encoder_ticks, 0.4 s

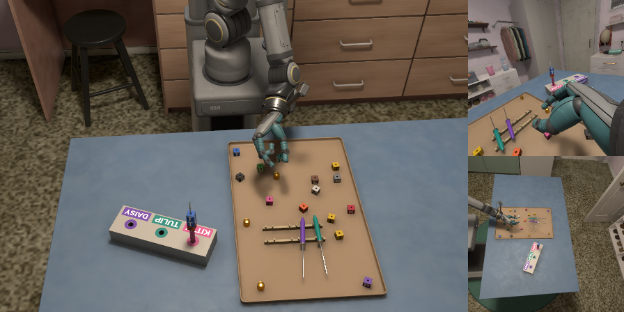R joints -42 11 -17 137 64 -43 36, 504 82 959, 77 31 -56, 39 -92 4, 13, tips 13 21 105, 13 57 105, 5 36 62. Torso joints 515. Base. Camera 1356 -87 1852, -70 6 -71, 8 100 0
1569,2177,1850,3605,2777,1557,2457,13,13,21,105,13,57,105,5,36,62,515,0,0,2048

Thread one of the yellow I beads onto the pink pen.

1390,2324,1989,3493,3141,1308,2489,14,13,21,105,13,57,105,5,37,62,516,0,0,2048
